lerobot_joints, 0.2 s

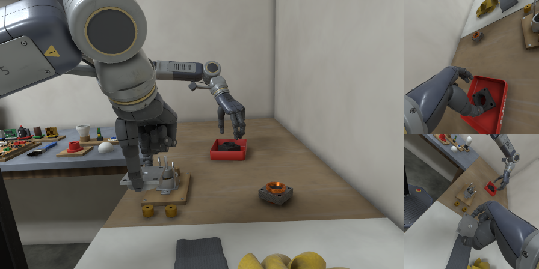R joints 25 56 -56 75 81 -95 -66, 480 -59 168, 0 0 -100, -27 96 0, 34, tips 16 13 124, 16 80 126, 6 45 63, -10 43 56, -22 42 51. L joints 75 65 -79 55 98 -67 -70, 497 488 84, 1 1 -100, -77 64 0, 74, tips 15 -2 125, 24 -92 126, 6 -91 126, -10 -41 66, -21 -39 59. Torso joints 627. Base. Camera 692 -389 326, -31 91 -26, 95 30 -6
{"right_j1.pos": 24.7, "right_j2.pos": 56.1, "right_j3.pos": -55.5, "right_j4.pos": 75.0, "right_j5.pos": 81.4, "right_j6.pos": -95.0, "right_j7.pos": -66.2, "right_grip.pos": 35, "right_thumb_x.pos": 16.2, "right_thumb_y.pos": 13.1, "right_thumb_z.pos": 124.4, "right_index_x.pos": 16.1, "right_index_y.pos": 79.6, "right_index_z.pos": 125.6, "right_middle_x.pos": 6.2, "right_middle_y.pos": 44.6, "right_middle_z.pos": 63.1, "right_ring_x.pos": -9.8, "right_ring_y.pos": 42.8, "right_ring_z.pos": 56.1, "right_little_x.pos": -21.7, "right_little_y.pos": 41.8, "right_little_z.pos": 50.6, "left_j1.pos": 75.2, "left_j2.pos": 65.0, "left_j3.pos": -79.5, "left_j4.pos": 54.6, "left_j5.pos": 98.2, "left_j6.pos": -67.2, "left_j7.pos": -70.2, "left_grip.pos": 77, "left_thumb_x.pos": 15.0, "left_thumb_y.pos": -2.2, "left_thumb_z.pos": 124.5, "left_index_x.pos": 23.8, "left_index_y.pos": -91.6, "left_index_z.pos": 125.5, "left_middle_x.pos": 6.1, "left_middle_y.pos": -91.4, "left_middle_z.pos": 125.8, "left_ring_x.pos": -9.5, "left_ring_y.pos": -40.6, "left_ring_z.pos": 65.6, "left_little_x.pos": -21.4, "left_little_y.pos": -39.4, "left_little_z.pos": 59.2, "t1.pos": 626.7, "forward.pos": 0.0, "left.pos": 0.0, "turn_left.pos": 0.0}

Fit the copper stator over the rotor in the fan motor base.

{"right_j1.pos": 24.7, "right_j2.pos": 56.0, "right_j3.pos": -55.5, "right_j4.pos": 74.9, "right_j5.pos": 81.3, "right_j6.pos": -94.9, "right_j7.pos": -66.4, "right_grip.pos": 20, "right_thumb_x.pos": 18.5, "right_thumb_y.pos": 43.1, "right_thumb_z.pos": 118.5, "right_index_x.pos": 18.6, "right_index_y.pos": 49.4, "right_index_z.pos": 118.4, "right_middle_x.pos": 6.2, "right_middle_y.pos": 44.2, "right_middle_z.pos": 63.2, "right_ring_x.pos": -10.0, "right_ring_y.pos": 42.6, "right_ring_z.pos": 55.9, "right_little_x.pos": -21.1, "right_little_y.pos": 41.2, "right_little_z.pos": 50.9, "left_j1.pos": 73.0, "left_j2.pos": 64.8, "left_j3.pos": -80.9, "left_j4.pos": 59.7, "left_j5.pos": 95.5, "left_j6.pos": -63.3, "left_j7.pos": -61.2, "left_grip.pos": 79, "left_thumb_x.pos": 15.0, "left_thumb_y.pos": -1.4, "left_thumb_z.pos": 124.5, "left_index_x.pos": 23.3, "left_index_y.pos": -92.7, "left_index_z.pos": 125.5, "left_middle_x.pos": 6.0, "left_middle_y.pos": -92.7, "left_middle_z.pos": 125.8, "left_ring_x.pos": -9.6, "left_ring_y.pos": -40.4, "left_ring_z.pos": 65.2, "left_little_x.pos": -21.2, "left_little_y.pos": -39.4, "left_little_z.pos": 59.0, "t1.pos": 628.1, "forward.pos": -0.1, "left.pos": 0.0, "turn_left.pos": 0.0}
